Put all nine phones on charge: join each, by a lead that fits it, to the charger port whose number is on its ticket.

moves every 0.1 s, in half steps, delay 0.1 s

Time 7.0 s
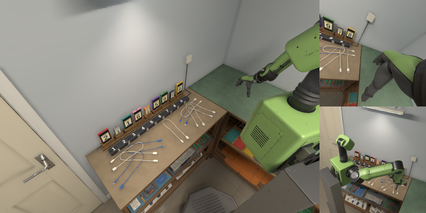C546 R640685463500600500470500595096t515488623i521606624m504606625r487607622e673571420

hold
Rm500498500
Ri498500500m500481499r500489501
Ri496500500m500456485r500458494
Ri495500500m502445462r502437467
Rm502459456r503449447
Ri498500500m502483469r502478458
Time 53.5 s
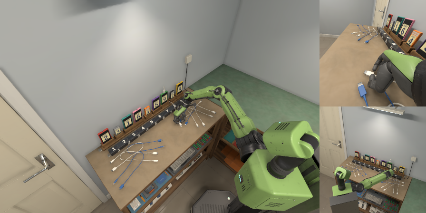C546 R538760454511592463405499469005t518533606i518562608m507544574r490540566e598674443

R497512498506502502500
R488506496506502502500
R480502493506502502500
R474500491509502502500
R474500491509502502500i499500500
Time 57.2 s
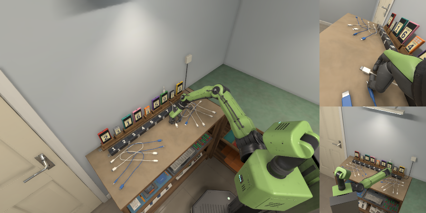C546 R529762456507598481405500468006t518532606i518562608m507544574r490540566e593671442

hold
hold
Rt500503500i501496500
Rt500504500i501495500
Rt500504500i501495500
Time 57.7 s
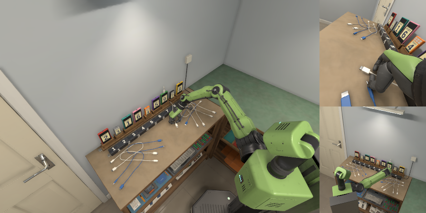C546 R529762456507598482405501467005t518533606i518561608m507544574r490540566e593671442

Rt500503500i500495500
Rt500502500i500495500
Ri500495499
Rt501502500i501495499
Rt500503500i500499499
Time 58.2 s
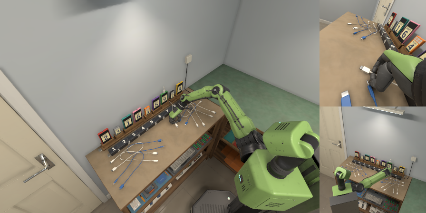C546 R529762456507598482405500467000t517537606i519554608m507544574r490540566e593671442

Rt500499500
Rt501508496i501492495m500500498r500500498
Rt503515491i504484490m500500497r500500497
Rt504520486i505480485m500500497r500500497
Rt503517489i504484488m500500497r500500497
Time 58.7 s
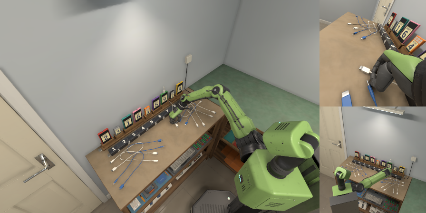C546 R529762456506598482405500468000t517539606i519551607m507544572r490540564e594671442

Rt502513493i503488492m500500497r500500497
R500498500t501509495i502491495m500500497r500500497
R500494500498500499500t501506497i501494497m500500497r500500497
R500488500494500498500t501504498i501496497m500500497r500501498
R500476500491498498500m500500499
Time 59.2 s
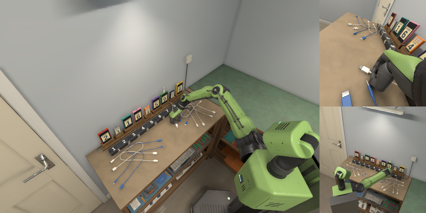C546 R529762456506598482405500468000t517539606i519551608m507544568r490540560e594671442

R500466500490498497500r500501501
R500462500488498496500i501495497m499500501
R500466500488498496500t501506497i501494497
R500478500
Rt501507497i501493496m500500499r500500499
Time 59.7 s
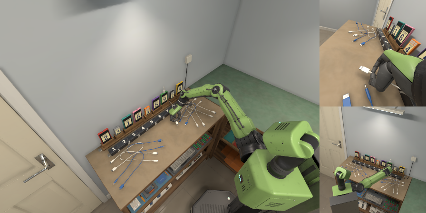C546 R529754456509596473406499466000t517539606i519551608m506544567r490541560e593670441

R500498497t501508496
Ri502492495m500500498r500501498
Rt501509495
Ri502491494m500501498r500501498
Rt501510495
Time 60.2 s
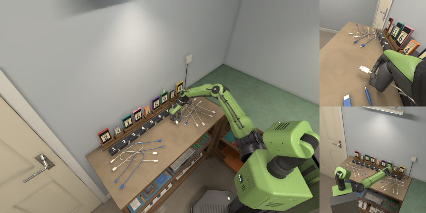C546 R529753455509595472406499466000t517539606i519551608m506544565r490542558e592669441

Rt501510494i502490493m500501498
R500498500r500500499
R500488500e500490500
R500472500r500501499e500472500
R501456498e500458500
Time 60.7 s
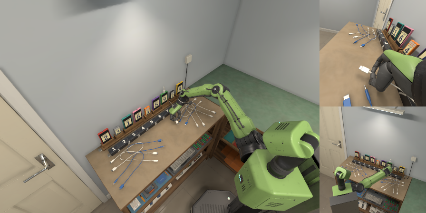C546 R529752456509595472406499466000t518539606i520551608m506545563r490543556e592667441

R501448498e500452500
R501450498e500452500
R501458498e500456500
R501474498e500472500
hold
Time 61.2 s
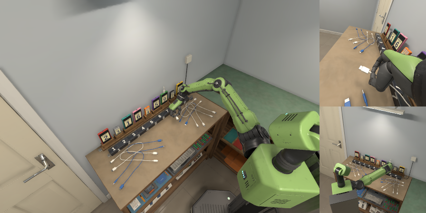C546 R529741455509595472406499466000t518539606i520551608m506545563r490544556e592657441

R500500500
hold
hold
hold
B500500495
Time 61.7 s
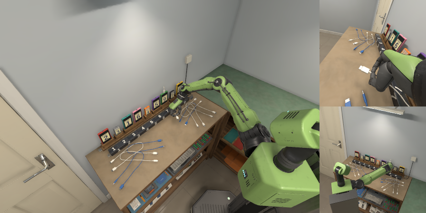C546 R529740455509595472406499466000t518539606i520551608m506545563r490544556e592656441

B500500482
R502500501 B500500466
B500500459
B499500466
B499500483
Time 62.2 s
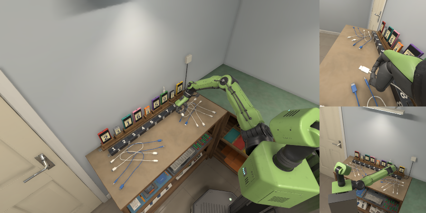C546 R542740464507595471403499475000t518539606i520551608m506545563r490544556e602656443

R495498497
hold
hold
hold
hold
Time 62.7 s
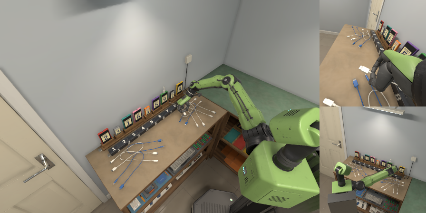C546 R544740465506596471403499476000t518539606i520551608m506545563r490544556e606656444

hold
R500500500502500501500
R503496511506494510500
R509494524514488520500
R514490539521482531500
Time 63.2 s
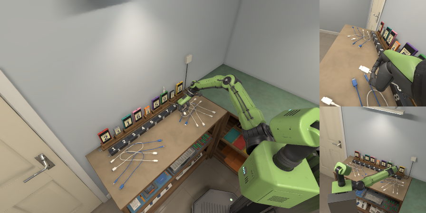C546 R545739467501597475404494472000t518539606i520551608m506545563r490544556e608657444

R517490545528478540500
R517490550533476543500
R519492551535478542500
R519490551537480540500
R519492551538482541500
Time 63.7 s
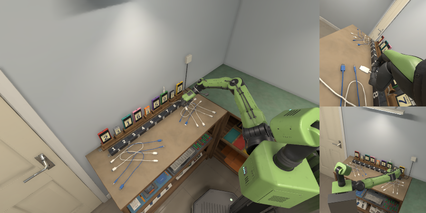C546 R548736481468595500418473450000t518539606i520551608m506545563r490544556e620665445

R516492551541484541500i501491494
R516494551544486540500i501490493
R516492551546488537500r500499500
R518494552548492536500t501512493i501489492
R516494551550494534500t501511494i501490493
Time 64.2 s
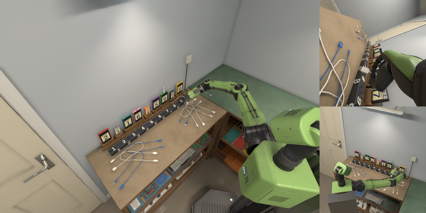C546 R551734495437573528435472429000t518539606i520551608m506545563r490543556e627676444

R516496551551498532500
R510498553553504529500r500501500
R505506554555510526500
R491522555552522519500
R478536552545532510500
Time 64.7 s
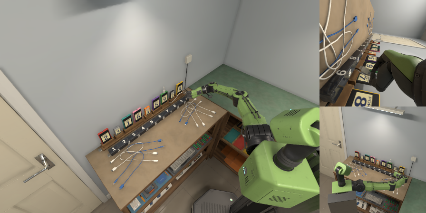C546 R553733508426540554437489423000t517539607i519551608m506545563r490543556e629686442

R475538539532530505500t502512493i503489492
R480530525520522502500t502514492i503487491
R490516513509514501500t502516490i503485489
Rt502515491i503486490m500500499
Rt501511494i502490493r500500499
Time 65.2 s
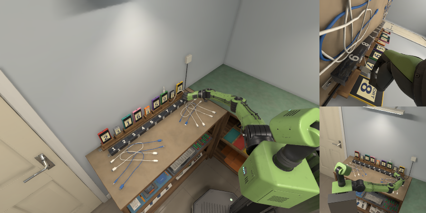C546 R549739517437524574424501436000t517539607i519551608m506545563r490544556e628697439

R499502497
hold
hold
hold
R497502501495504497500
R494504499489508491500
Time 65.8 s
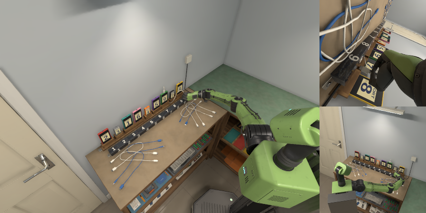C546 R549739517438524574423501436000t517539607i520551608m506545562r490544555e628696439

R495506497
R498508496r500500501
R499510497500502500500
R498508499
R500508496
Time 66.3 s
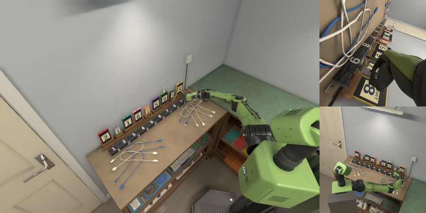C546 R549742516442530576421501439000t517539607i520551608m506545562r490544556e629695439

R504508493498498499500
R504510493t502513492i502488491
Rt502515491i503486490
R500510500t502517489i503484488
Rt503519487i504483486
